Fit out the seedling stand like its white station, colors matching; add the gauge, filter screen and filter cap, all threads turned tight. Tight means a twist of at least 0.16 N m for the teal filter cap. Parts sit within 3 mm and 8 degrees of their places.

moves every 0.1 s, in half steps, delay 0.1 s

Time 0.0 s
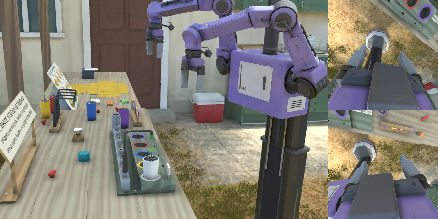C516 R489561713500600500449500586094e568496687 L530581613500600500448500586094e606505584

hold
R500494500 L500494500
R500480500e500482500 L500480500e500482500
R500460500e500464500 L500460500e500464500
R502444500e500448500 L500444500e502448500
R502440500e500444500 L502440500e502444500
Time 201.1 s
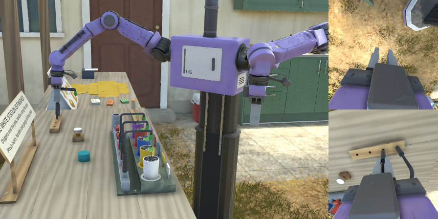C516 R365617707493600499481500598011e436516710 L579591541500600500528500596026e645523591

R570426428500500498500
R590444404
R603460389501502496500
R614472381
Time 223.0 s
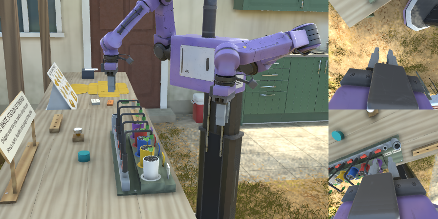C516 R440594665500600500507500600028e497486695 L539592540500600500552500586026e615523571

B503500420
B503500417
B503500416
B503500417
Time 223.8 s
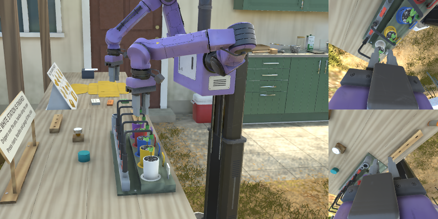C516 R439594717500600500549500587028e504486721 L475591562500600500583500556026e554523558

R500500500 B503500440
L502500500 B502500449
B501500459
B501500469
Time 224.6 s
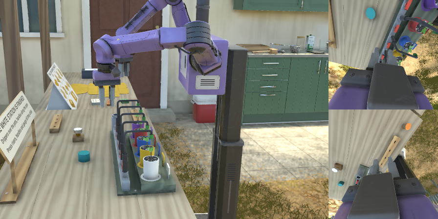C516 R447594743500600500567500574028e510486731 L447592583500600500594500535026e527523561

R500500500 L500500500 B511500462
B512499455
B510500463
B505500482
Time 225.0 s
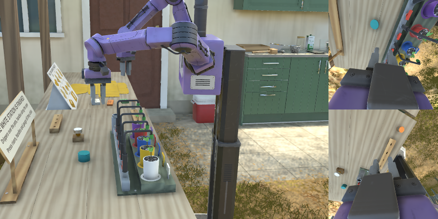C516 R449594753500600500575500567028e511486736 L433592595500600500597500526026e509523565

R504496497
L511498492
R505496493
hold
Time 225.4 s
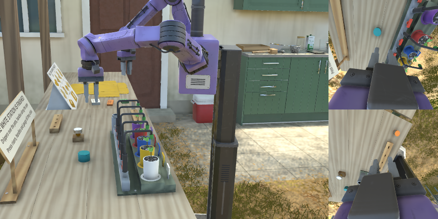C516 R449594755500600500576500565028e511486736 L432591596500600500597500524026e508523565

hold
hold
hold
hold
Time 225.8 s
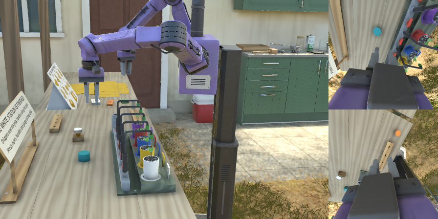C516 R448595755500600500576500566028e511486736 L431592597500600500597500524026e508523565

hold
hold
hold
L488510521500492500500
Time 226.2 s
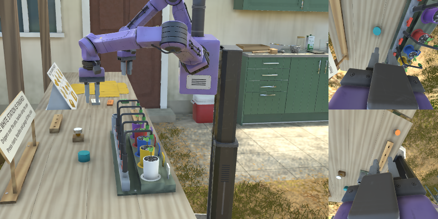C516 R449594755500600500576500566028e511486736 L432592596500600500597500524026e508523565

L477524543500482500505
L463540572500470500500
L449554595500460500516
L440562613500452500500e400476586
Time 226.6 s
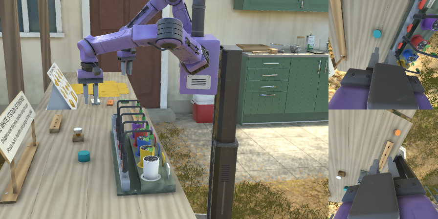C516 R449594755500600500576500566028e511486736 L428596603500600500594500535026e499519572

L434568624500448500526e392488597
L432572629500446502500e393502605
L432574629500446502513
L434578626500446502500
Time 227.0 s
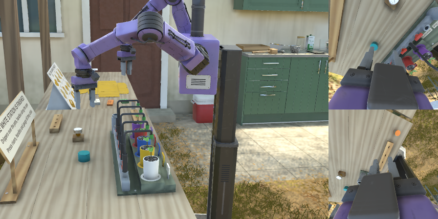C516 R449594755500600500576500566028e511486736 L415608625501600499578500563060e482518589

L437582622502448502500
L442592613502454502500
L451598597503460504500
L464596568500472502500e454568572
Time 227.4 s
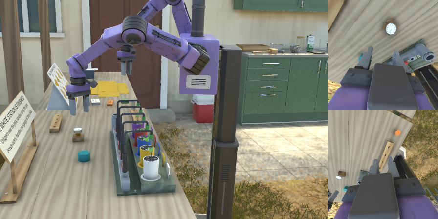C516 R449594755500600500576500566028e511486736 L407620642501600499560500580060e468526608

L479584541500482502500e470560544
L489562518
L497540507
L498520500
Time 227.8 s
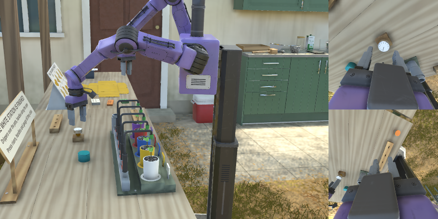C516 R449594755500600500576500566028e511486736 L403634649501600500552500586060e464534614

L500510500
hold
hold
hold
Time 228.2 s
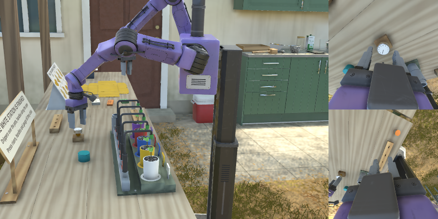C516 R449594755500600500576500566028e511486736 L403636649500600500551500586060e464535614

L500514500
L498530502
L498540502
L500540502
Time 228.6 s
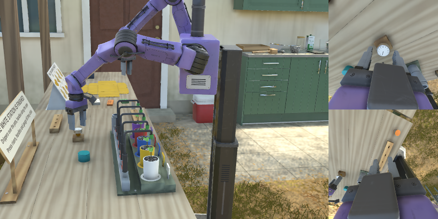C516 R449594755500600500576500566028e511486736 L403639649500600500551500586060e463537615

L500530500
L500518500500500502460
L500506498500500502460
L502502500500500500460
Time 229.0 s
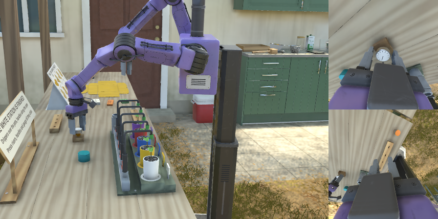C516 R449594755500600500576500566028e511486736 L403643649500600500552500586039e462539616

L500500500500500500490
L500496500500500500490
L500476500500500500490
L502452500
L508428501
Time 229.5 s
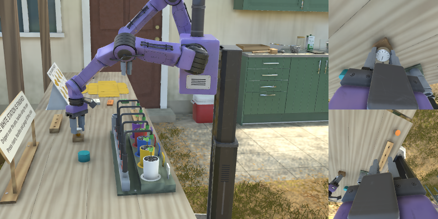C516 R449594755500600500576500566028e511486736 L403641649500600500552500586039e463537615

L523414504e522438476
L553408511
L586410514
L615422519
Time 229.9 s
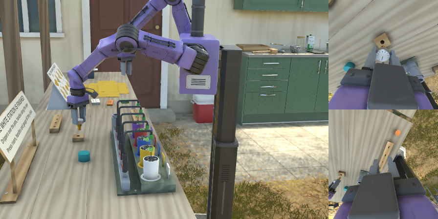C516 R449594755500600500576500566028e511486736 L407628650499600500551500586039e468525611

L636436521
L647452524e561414480
L649468523e559426487
L634492522e544446496
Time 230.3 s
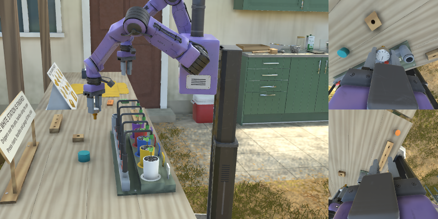C516 R449594755500600500576500566028e511486736 L432617654499600500552501586039e478509608

L613516518
L578540512
L544550508
L519546505
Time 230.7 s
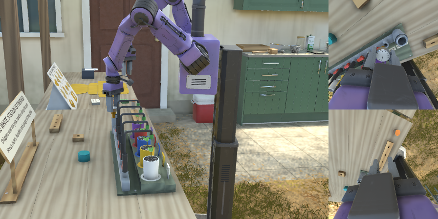C516 R449594755500600500576500566028e511486736 L446620657500600500552500586039e480505610

L507532503
L502518500
L502510498
hold
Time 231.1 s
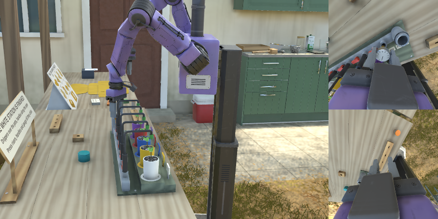C516 R449594755500600500576500566028e511486736 L447625657500600500551500586039e478507612

L500502500
hold
hold
hold
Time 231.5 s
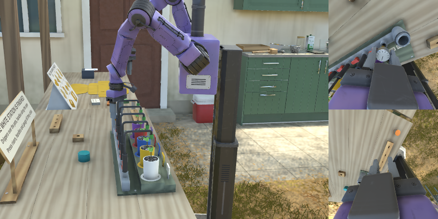C516 R449594755500600500576500566028e511486736 L447626657500600500552500586039e478507612

hold
L498500502
L497502505
L497506507
L497510505
L498514502
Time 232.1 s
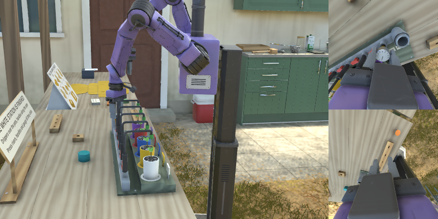C516 R449594755500600500576500566028e511486736 L447627658500600500552500586039e477508613

L500514500
L502516500
L502514500
L500516500
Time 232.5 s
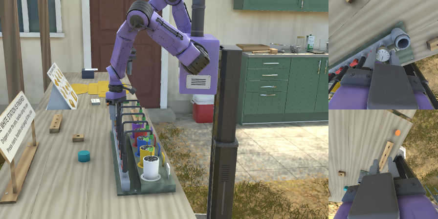C516 R449594755500600500576500566028e511486736 L447629658500600500552500586039e476509615

L498514500
L500514500
L500514500
L500514500e492512501
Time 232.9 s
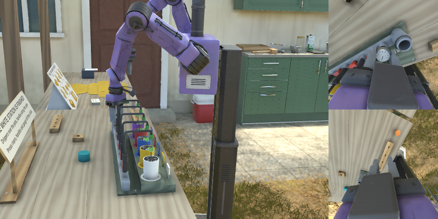C516 R449594755500600500576500566028e511486736 L447632658500600500552500586039e475510616

L500516500
L500516500
L500518500
L500522500
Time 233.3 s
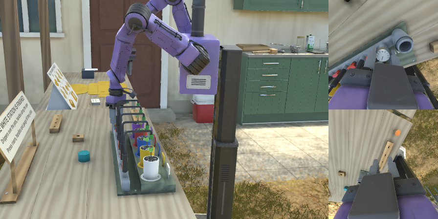C516 R449594755500600500576500566028e511486736 L447633658500600500551500586039e474511616

L500526500
L500532500
L500536500
L496502501
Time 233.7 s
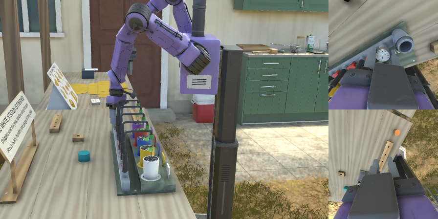C516 R450594755500600500576500566028e510486736 L447633658499600500551501586039e474511616

L498502500
hold
L498500500
hold
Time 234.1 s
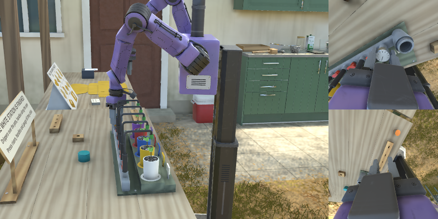C516 R449594755500600500576500566028e511486736 L447633658500600500551501586039e475511616

hold
L498496500
L500494500
L500492500
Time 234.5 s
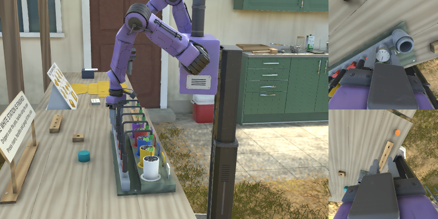C516 R449594755500600500576500566028e511486736 L447633658500600500551500586039e475511616

hold
hold
L502498500500500500500
hold
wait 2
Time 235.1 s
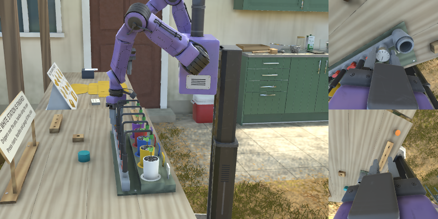C516 R449594755500600500576500566028e511486736 L447633658500600500551501586039e475510617

L500500500
hold
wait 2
L500500500500500500513
hold
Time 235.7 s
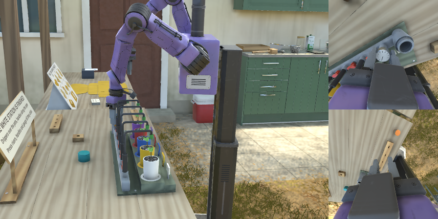C516 R449594755500600500576500566028e511486736 L447633658500600500551501586039e475511616

hold
L502482500
L500454498
L496420489
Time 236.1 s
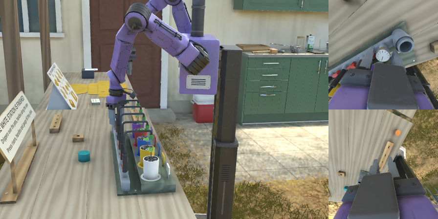C516 R449594755500600500576500566028e511486736 L447631658500600500551501586052e476509615

L493392471
L489376449e571456412
L485368430
R503510506500492500500 L482372412
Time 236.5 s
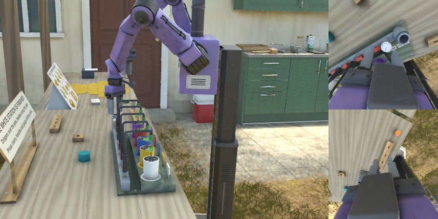C516 R449594755500600500576500566028e511486736 L445612651499600500551501586052e487502603

R507526517500480500506 L477378398500500498500
R512548534500462500500 L475392387e583498411
R517566550500446500512 L471406375e574510417
R522582561500434500500 L468428363e563522423
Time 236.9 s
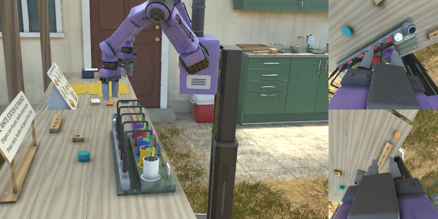C516 R450599758500600500566500575042e507486742 L442595636499600500551500586052e501500588

R525592567500426500503 L465450354e552528431
R525604569500424500500 L466478350e537536438
R525614567500426500500 L467502354e524542445
R522614555500440502500 L472520371
